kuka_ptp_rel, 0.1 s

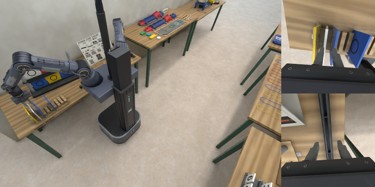R joints 34 66 -23 46 7 57 -44, 503 -595 816, 0 0 -100, -1 -100 0, 50. L joints 71 37 19 83 -29 47 -38, 304 624 890, 1 0 -100, 5 -100 0, 22. Torso joints 587. Base. Camera -808 525 1825, 42 -49 -76, -75 -66 2

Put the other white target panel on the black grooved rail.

L: PTP_REL {A1 0.23, A2 0.12, A3 -0.05, A4 -0.25, A5 0.14, A6 0.03, A7 -0.42}
